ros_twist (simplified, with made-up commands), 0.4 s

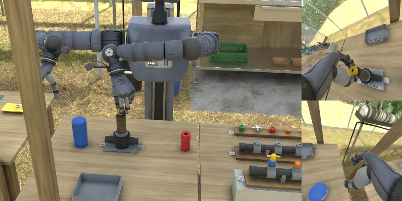R 490 -418 216, 20 24 -95, 77 -64 0, 56, tips 15 12 125, 24 82 125, 6 82 125, -10 40 66, -22 39 60. L 483 -136 174, 0 0 -100, -85 -53 0, 24, tips 15 -27 124, 24 -66 125, 6 -66 125, -10 -43 56, -22 -42 51. Base. Camera 1762 42 930, -87 -4 -49, -5 100 0

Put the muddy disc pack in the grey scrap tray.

right_twist: {linear: {x: 0.000, y: 0.000, z: 0.000}, angular: {x: 0.00, y: 0.00, z: 0.00}}
right_gripper: {position: 0.056}
right_thumb: {thumb_x: 0.000, thumb_y: 0.000, thumb_z: 0.000}
right_index: {index_x: 0.000, index_y: 0.000, index_z: 0.000}
right_middle: {middle_x: 0.000, middle_y: 0.000, middle_z: 0.000}
right_ring: {ring_x: 0.000, ring_y: 0.000, ring_z: 0.000}
right_little: {little_x: 0.000, little_y: 0.000, little_z: 0.000}
left_twist: {linear: {x: -0.002, y: 0.041, z: 0.100}, angular: {x: 0.06, y: -0.06, z: -0.31}}
left_gripper: {position: 0.009}
left_thumb: {thumb_x: 0.000, thumb_y: 0.000, thumb_z: 0.000}
left_index: {index_x: 0.000, index_y: 0.000, index_z: 0.000}
left_middle: {middle_x: -0.002, middle_y: -0.002, middle_z: 0.002}
left_ring: {ring_x: 0.000, ring_y: 0.000, ring_z: 0.000}
left_little: {little_x: 0.000, little_y: 0.000, little_z: 0.000}
cmd_vel: {linear: {x: 0.000, y: 0.000}, angular: {z: 0.000}}
